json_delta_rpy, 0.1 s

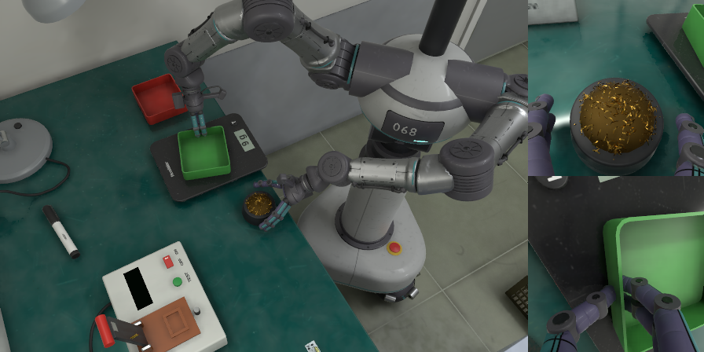R 180 -430 37, 28 19 -94, 83 44 34, 0, tips 0 -4 95, 8 4 97, -8 4 97. L 312 -251 23, 37 -75 -54, -90 -44 0, 83, tips 0 50 96, 8 -49 97, -8 -49 97. Camera 763 -118 844, -53 -15 -84, -28 96 1

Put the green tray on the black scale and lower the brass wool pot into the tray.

{"right": {"grip": 0.01}}
